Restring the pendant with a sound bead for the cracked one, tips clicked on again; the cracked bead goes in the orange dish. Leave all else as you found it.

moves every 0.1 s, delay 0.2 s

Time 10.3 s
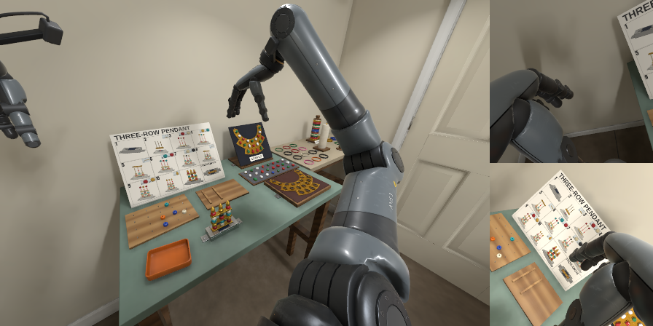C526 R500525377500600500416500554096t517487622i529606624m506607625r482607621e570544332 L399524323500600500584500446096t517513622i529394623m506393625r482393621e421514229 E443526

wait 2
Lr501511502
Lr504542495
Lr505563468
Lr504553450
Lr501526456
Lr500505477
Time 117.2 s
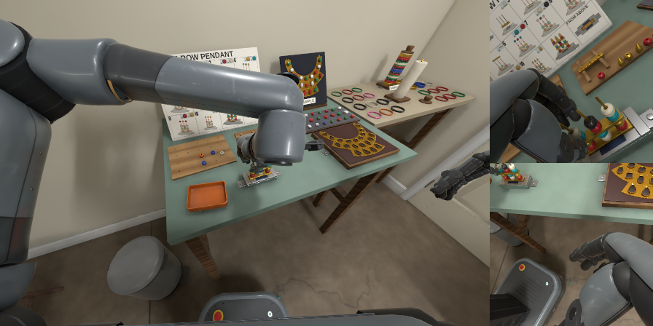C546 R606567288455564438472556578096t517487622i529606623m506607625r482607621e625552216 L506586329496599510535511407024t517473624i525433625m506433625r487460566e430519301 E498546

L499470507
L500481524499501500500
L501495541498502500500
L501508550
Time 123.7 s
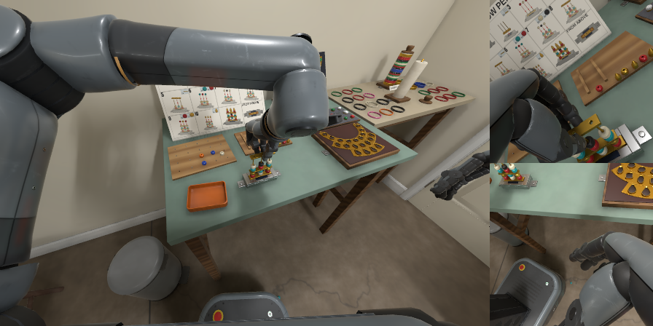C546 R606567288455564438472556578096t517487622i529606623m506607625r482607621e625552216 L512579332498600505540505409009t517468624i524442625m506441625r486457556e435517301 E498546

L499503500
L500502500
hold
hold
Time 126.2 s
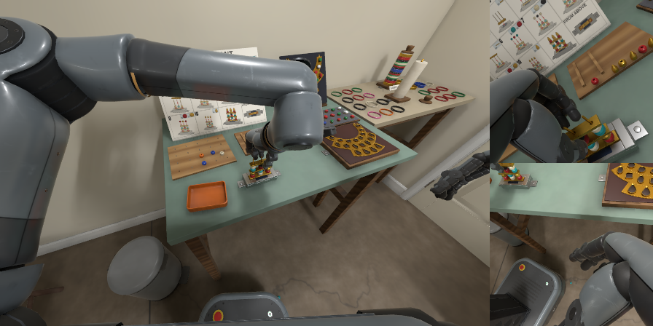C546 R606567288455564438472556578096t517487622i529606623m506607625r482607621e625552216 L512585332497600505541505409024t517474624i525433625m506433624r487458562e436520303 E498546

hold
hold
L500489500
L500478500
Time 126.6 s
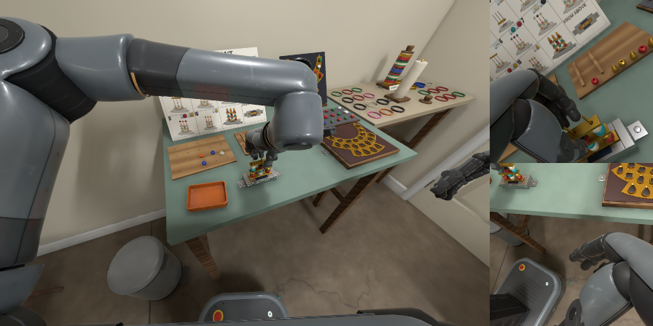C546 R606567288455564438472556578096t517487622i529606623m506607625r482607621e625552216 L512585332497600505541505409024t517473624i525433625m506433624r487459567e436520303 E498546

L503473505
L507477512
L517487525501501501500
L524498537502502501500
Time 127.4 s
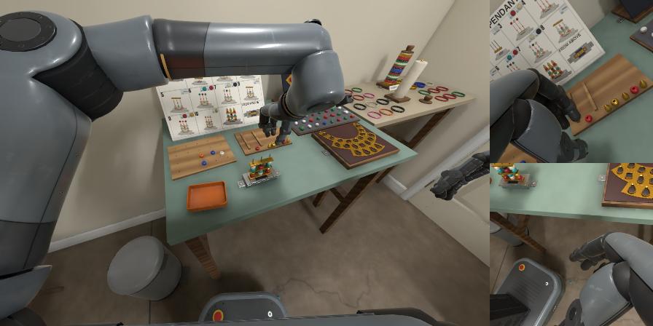C546 R606567288455564438472556578096t517487622i529606623m506607625r482607621e625552216 L524578352496600506538507408024t517473624i525433625m506433624r487459567e449521304 E498546

L525525540502502500500
L524524538502502500500
L518522529
L512519518502501499500
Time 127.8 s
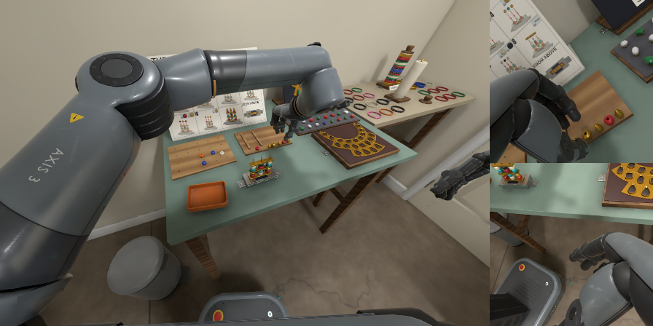C546 R606567288455564438472556578096t517487622i529606623m506607625r482607621e625552216 L535588369496600508536509407024t517473624i525433625m506433624r487459567e465531304 E498546

L505512509
hold
L500500500
hold
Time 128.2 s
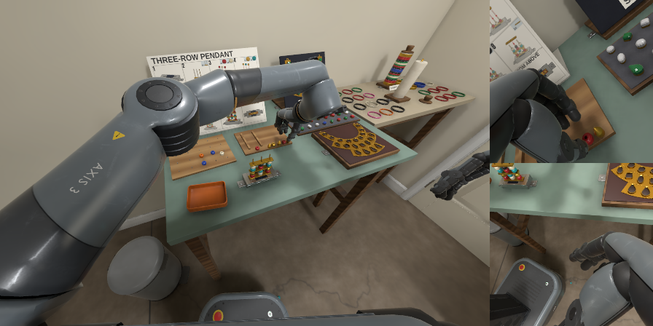C546 R606567288455564438472556578096t517487622i529606623m506607625r482607621e625552216 L538594374496600509535510407024t517473624i525433625m506433624r487459567e470535304 E498546

hold
L500500500
L500506501t500498499i500501500m500502500
L499516502
L499521502t500499500m500501500
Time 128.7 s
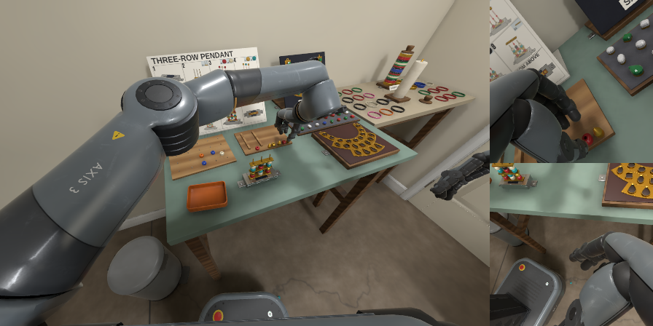C546 R606567288455564438472556578096t517487622i529606623m506607625r482607621e625552216 L538594374497599509535510407023t517473624i525434625m506434624r487459567e470536304 E498546

L500519502
L500512501
L500505499
L500501499
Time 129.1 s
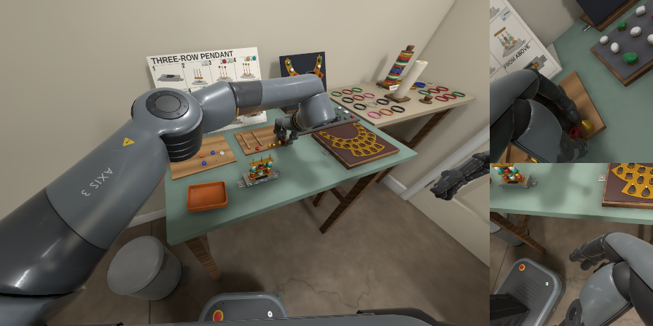C546 R606567288455564438472556578096t517487622i529606623m506607625r482607621e625552216 L538602375496600509535510407021t517472624i525434625m506435624r487459567e471540304 E498546

Li500501500
Lt500494500i499505500m500505500
hold
Lt500494500i499506500
Lt500495499i499507499m500505500
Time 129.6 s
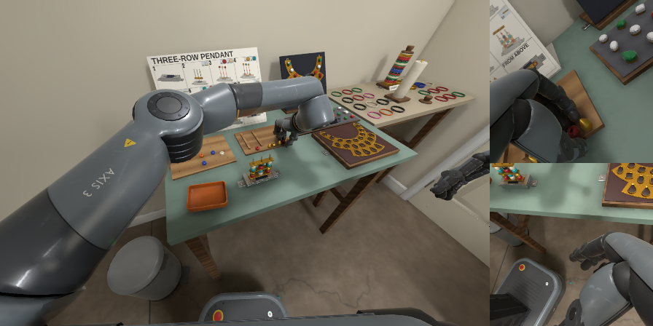C546 R606567288455564438472556578096t517487622i529606623m506607625r482607621e625552216 L538602375497599510535510407017t517469624i525435625m506437624r487459567e471540304 E498546

Lt500495499i499508499m500505500
Lt500497500i499507499m500505500
Lt500497499i500502499m500501499
L500502499t501493498i500503499m500502499r500500498
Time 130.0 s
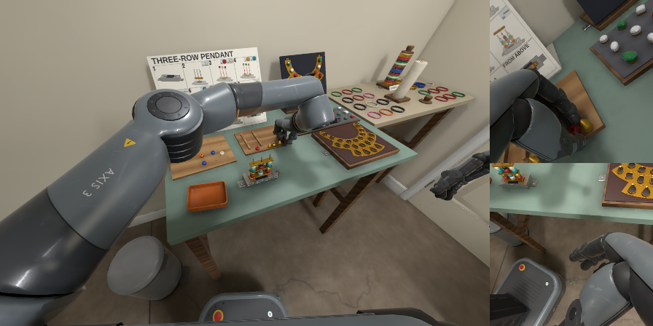C546 R606567288455564438472556578096t517487622i529606623m506607625r482607621e625552216 L538602375497599510535510407008t517465624i525440625m506441625r487459567e471539304 E498546

Lt501491497r500500497
Li500505499m500503499
Lr500500497
Lm500504498r500500497
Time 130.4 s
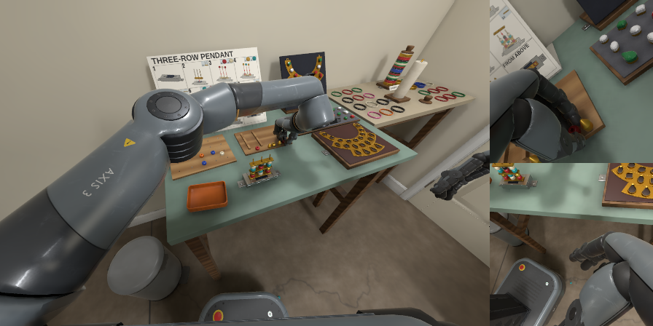C546 R606567288455564438472556578096t517487622i529606623m506607625r482607621e625552216 L538602375497599510535510407007t517464623i525440625m506441625r487459564e471539305 E498546

hold
L500500500r500500497
L500496500
L500487500
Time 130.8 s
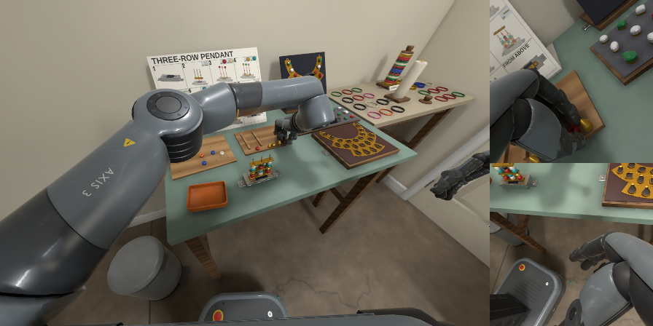C546 R606567288455564438472556578096t517487622i529606623m506607625r482607621e625552216 L538602375497599510535510407007t517464623i525441625m506442624r487459561e471539305 E498546

L499477499r500499498
L495472490
L488472477
L483472466
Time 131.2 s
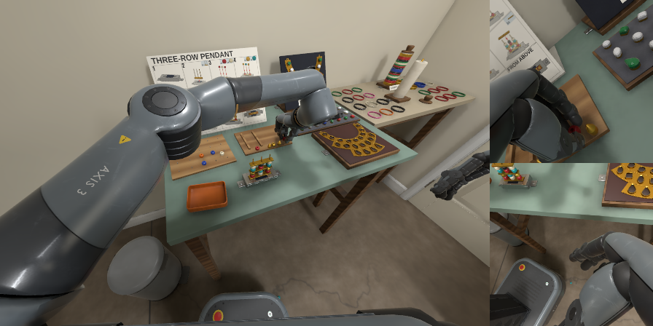C546 R606567288455564438472556578096t517487622i529606623m506607625r482607621e625552216 L537595374497599509535510407007t517464623i525441625m506442624r487459559e468535304 E498546

L480473460
L479473458
L478473456
L478477456499500501500
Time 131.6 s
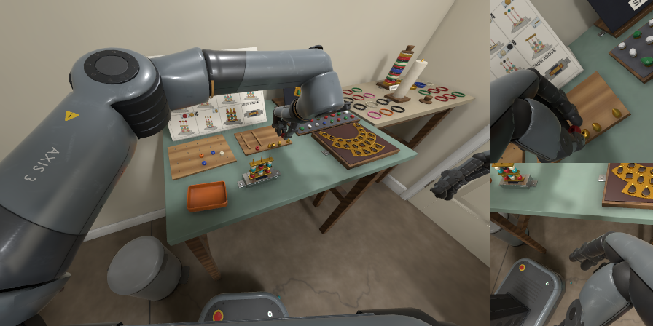C546 R606567288455564438472556578096t517487622i529606623m506607625r482607621e625552216 L530584359497599510535511407007t517464623i525441625m506442624r487458558e454523304 E498546

L478484454
L480493460
L485502470
L491507482
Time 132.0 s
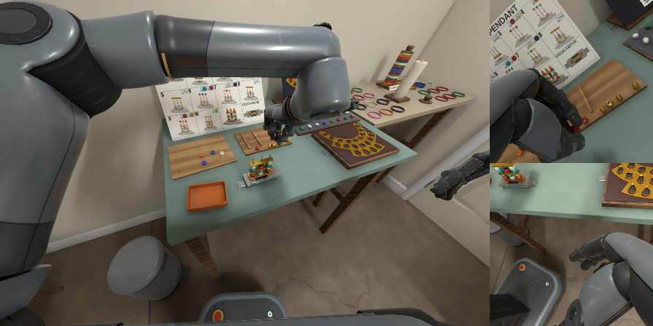C546 R606567288455564438472556578096t517487622i529606623m506607625r482607621e625552216 L521575340497599510535511407007t517464623i525441625m506442624r487458558e443515301 E498546

hold
hold
L500500500
hold
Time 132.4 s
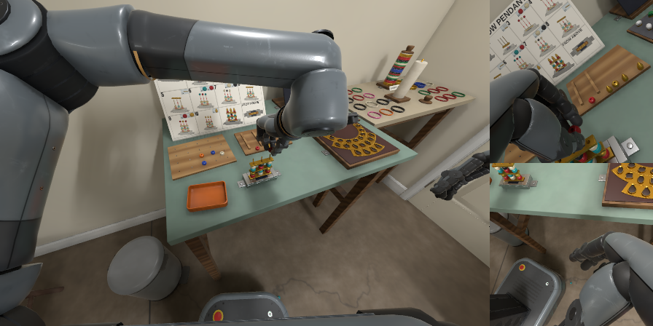C546 R606567288455564438472556578096t517487622i529606623m506607625r482607621e625552216 L518576334496599510535510407007t517464623i525441625m506442624r487458558e441515301 E498546

L500501499
L500504499
L500506499
L500507500
L500509500
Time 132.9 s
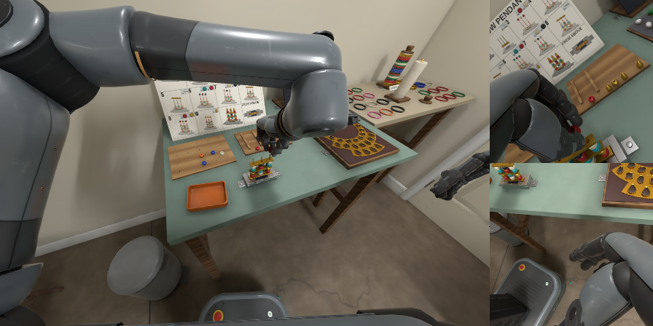C546 R606567288455564438472556578096t517487622i529606623m506607625r482607621e625552216 L518578334496599509535510407007t517464623i525441625m506442624r487458558e441516301 E498546

L499514500
L499514500t500496499i500502499m500501499
Lt500501500i500501500m500500501
Li500499500m500499500
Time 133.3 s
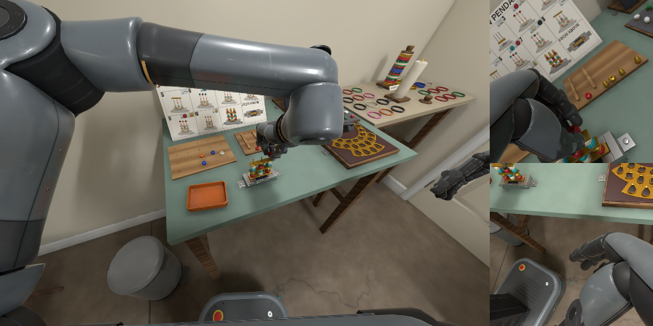C546 R606567288455564438472556578096t517487622i529606623m506607625r482607621e625552216 L518582333496599509535510407007t517464623i525441625m506442624r487458558e441518302 E498546

L500500499t500502500i500498500m500498500
Lt500502500i500497500
Lt500503500i500497500m500497500
Lt500506500i501493500m500493500r500501503
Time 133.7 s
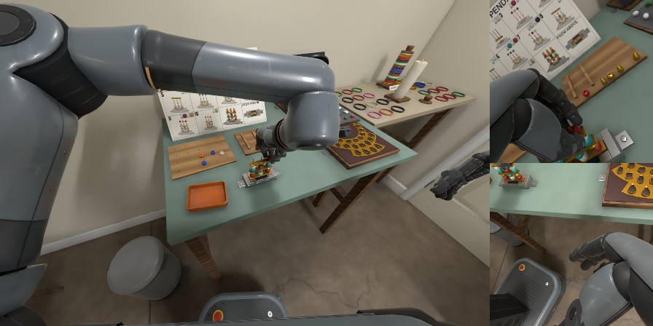C546 R606567288455564438472556578096t517487622i529606623m506607625r482607621e625552216 L518583333496599509535510407011t517466624i525439625m506440624r487458558e442518302 E498546

Li501495499m500494500r500501505
Lt500504500m500496500r500501506
Lr500500505
Lr500500504
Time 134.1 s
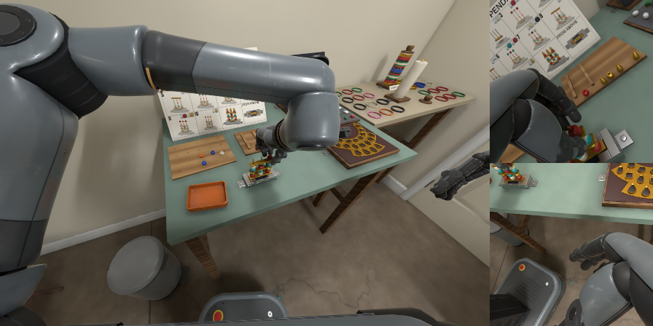C546 R606567288455564438472556578096t517487622i529606623m506607625r482607621e625552216 L518584333496599509535510407022t517472624i525433625m506434624r487459562e442518302 E498546

hold
Li500501500
hold
hold
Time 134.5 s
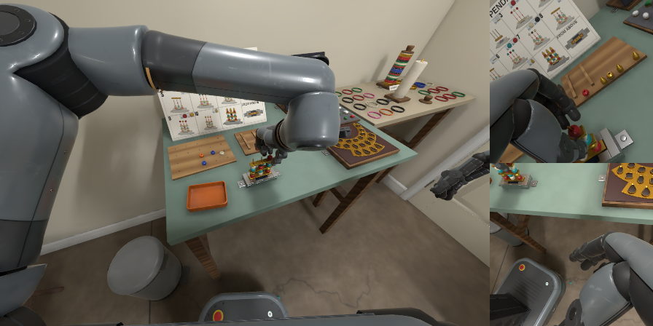C546 R606567288455564438472556578096t517487622i529606623m506607625r482607621e625552216 L518584333496599509535510407023t517473624i525433624m506433624r487460566e442518302 E498546

L500489500
L500480502
L502478510
L505482520
L509495533
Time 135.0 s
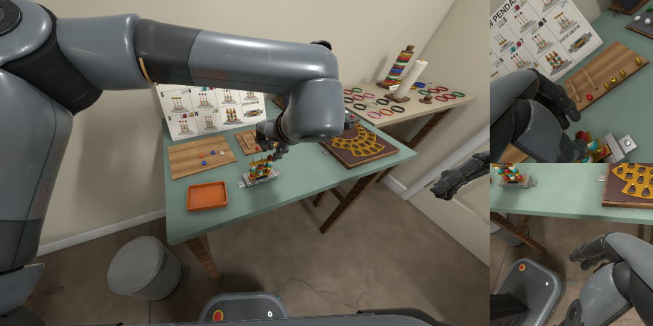C546 R606567288455564438472556578096t517487622i529606623m506607625r482607621e625552216 L518577335496599509535510407023t517473624i525434624m506433624r487460566e441516301 E498546

L512508544
L512520546
L511526544
L510529541
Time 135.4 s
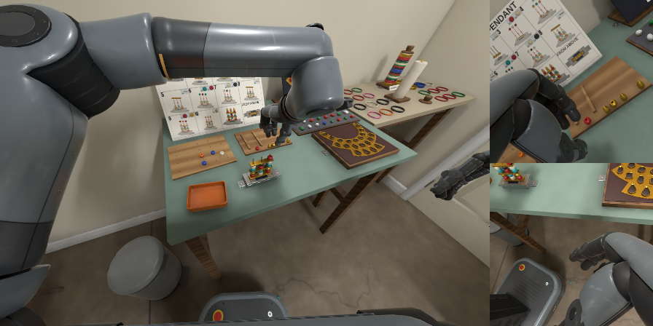C546 R606567288455564438472556578096t517487622i529606623m506607625r482607621e625552216 L523579352496600509535510407023t517473624i525434624m506433624r487460566e447520303 E498546

L510528538
L508525530
L505521519
L502512509
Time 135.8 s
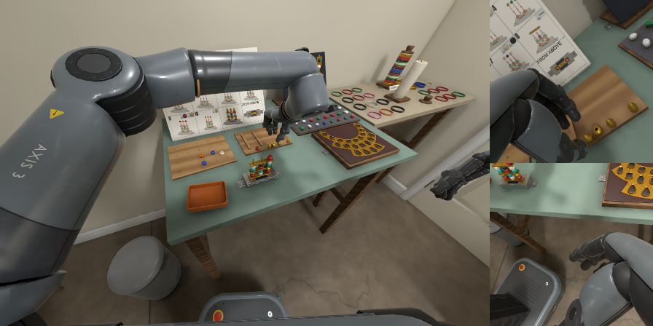C546 R606567288455564438472556578096t517487622i529606623m506607625r482607621e625552216 L527591367496600508535509407023t517473624i525434624m506433624r487460566e456529306 E498546

hold
hold
hold
L500511501t500499500i500501500m500502500
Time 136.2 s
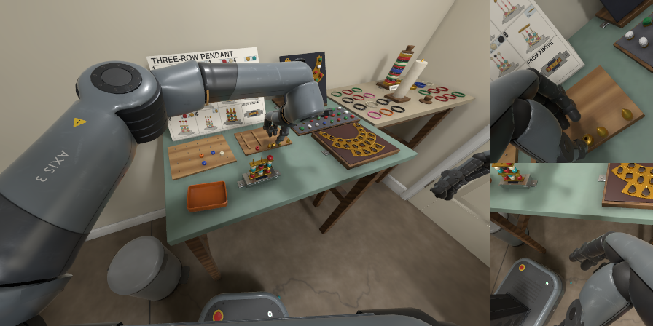C546 R606567288455564438472556578096t517487622i529606623m506607625r482607621e625552216 L527594370496600509535510407023t517473624i525434624m506433624r487460566e457531306 E498546

L499520502t500496499
L499521501t500499500
L499516500t500497500i500501500
L500509500t500501500
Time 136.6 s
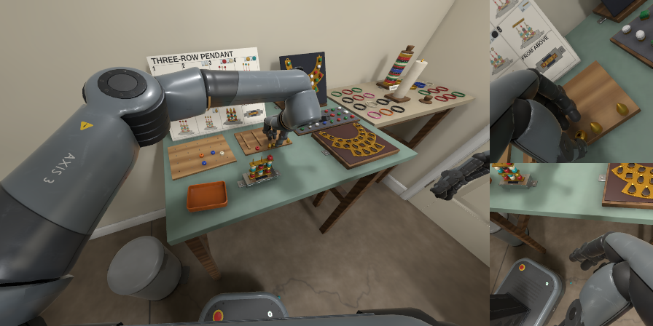C546 R606567288455564438472556578096t517487622i529606623m506607625r482607621e625552216 L527600370496600509535510407020t517471623i525434624m506435624r487460566e457534307 E498546

Lt500501500
hold
Lt500498500i500502500m500502500
Lt500496500i500504500m500505500
Lt500496500
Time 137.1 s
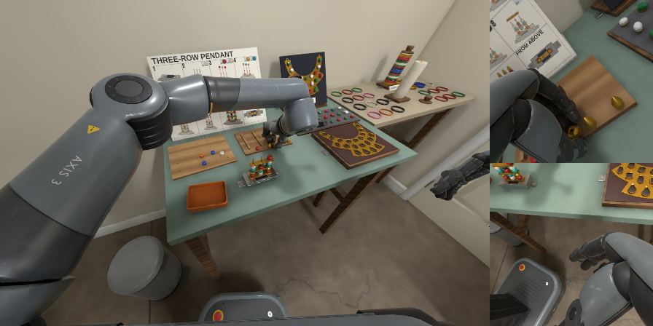C546 R606567288455564438472556578096t517487622i529606623m506607625r482607621e625552216 L527602370496599509535510407020t517472623i525435624m506435624r487460566e458535307 E498546

Lt500496500i500505500m500505500
Lt500496500i500505500m500505500
Li500505500m500505500
Lt500501500i499506500m500500499
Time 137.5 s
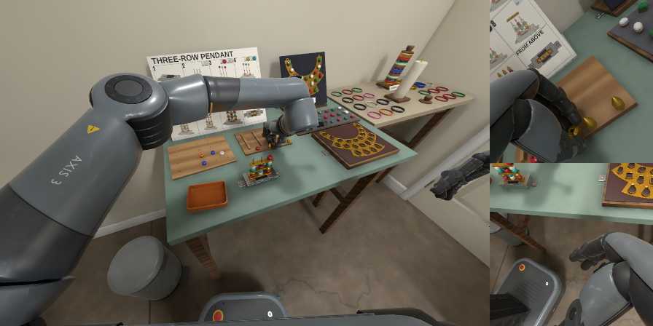C546 R606567288455564438472556578096t517487622i529606623m506607625r482607621e625552216 L527602371496599510535510407011t517467623i525439625m506440625r487460566e458535307 E498546

Lt501497499i500502499m500501499
Lt501492497i500503498m500503498r500500497
Li500502498m500503499
Lt500493498i500503499m500503499r500500497
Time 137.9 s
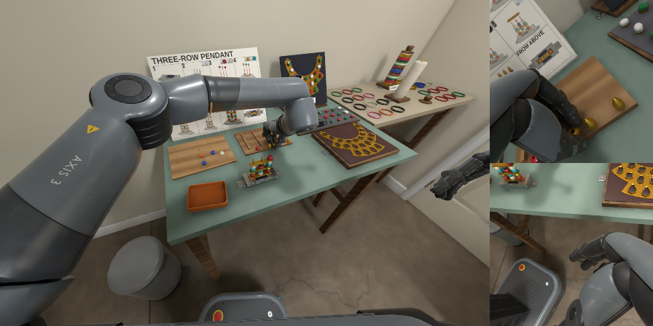C546 R606567288455564438472556578096t517487622i529606623m506607625r482607621e625552216 L527602371496599510535510407009t517467624i525441625m506441624r487460566e458535307 E498546

Lm500504499r500500497
Li500504499r500500497
hold
Lr500500497
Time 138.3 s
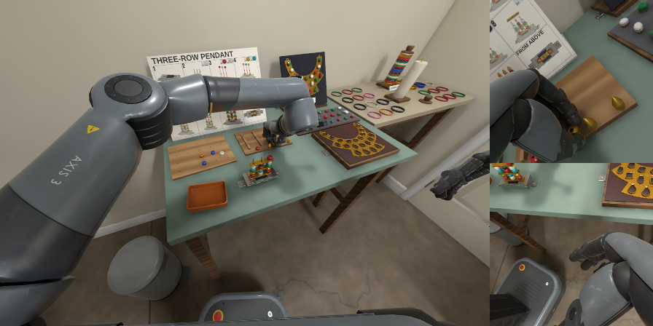C546 R606567288455564438472556578096t517487622i529606623m506607625r482607621e625552216 L527602371496599510535510407007t517465623i525441625m506442624r487459562e458535307 E498546

hold
L500497499
L500492499r500499498
L500483500
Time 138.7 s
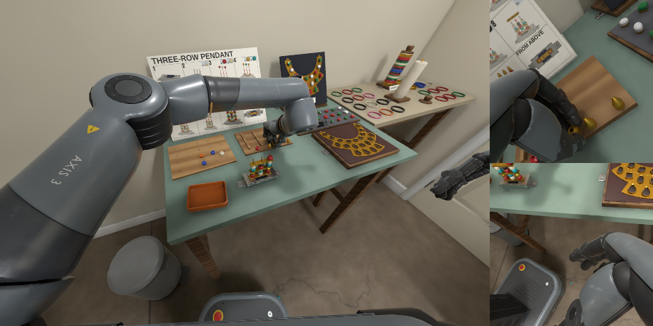C546 R606567288455564438472556578096t517487622i529606623m506607625r482607621e625552216 L527602370496599510535510407007t517465623i525442624m506442624r487459559e458535307 E498546

L499475497
L494471487
L489471475e479483498
L486469466e474480496
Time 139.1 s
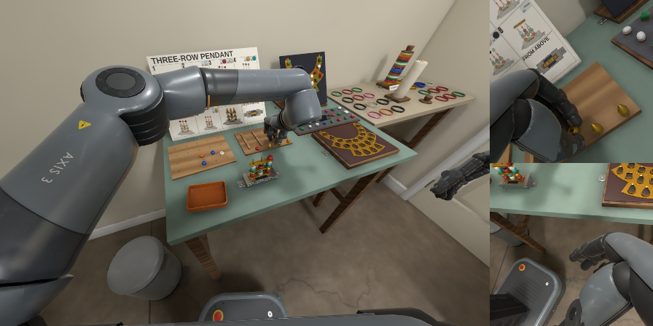C546 R606567288455564438472556578096t517487622i529606623m506607625r482607621e625552216 L527594369496599509535510407007t517465623i525442624m506442624r487458557e455529306 E498546

L484470461
L484471458
L483474457
L482482455
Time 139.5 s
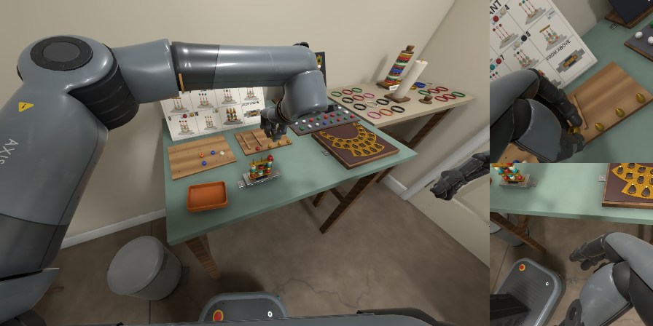C546 R606567288455564438472556578096t517487622i529606623m506607625r482607621e625552216 L521581354497599510535511407007t517465623i525442624m506442624r487458557e444521303 E498546

L482492456
L486501465
L490506476
L496505488
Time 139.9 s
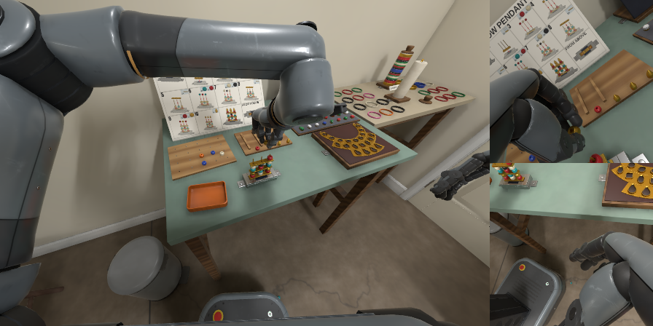C546 R606567288455564438472556578096t517487622i529606623m506607625r482607621e625552216 L514575336497599510535511407007t517465623i525442624m506442624r487458557e435515300 E498546

L499502497
hold
Lt499495498i500502499r500499500
hold
